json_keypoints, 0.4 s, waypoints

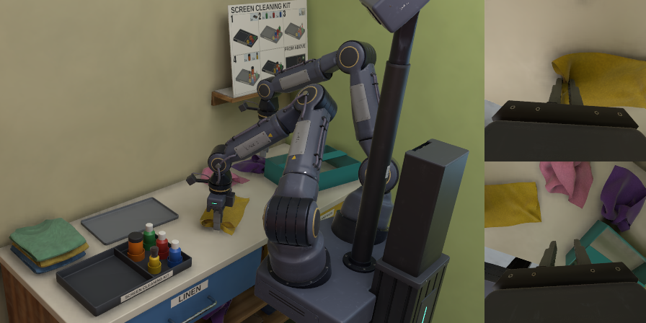R 492 -200 152, 0 0 -100, 50 -87 0, 34. L 411 90 13, 2 -3 -100, 52 -85 4, 13. Base. Camera -549 1070 854, 61 -68 -41, -72 -69 7
{"right": {"points": [492.4, -199.8, 271.5, 478.6, -176.4, 151.6, 505.6, -223.3, 151.5]}, "left": {"points": [408.1, 93.2, 133.0, 419.4, 75.7, 13.7, 402.3, 103.7, 12.5]}, "base": [0.0, 0.0, 0.000]}

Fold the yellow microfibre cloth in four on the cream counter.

{"right": {"points": [492.4, -199.7, 271.6, 478.6, -176.3, 151.6, 505.6, -223.1, 151.6]}, "left": {"points": [408.4, 92.8, 131.5, 417.3, 78.7, 11.9, 403.4, 101.5, 11.2]}, "base": [-0.2, 0.0, 0.000]}
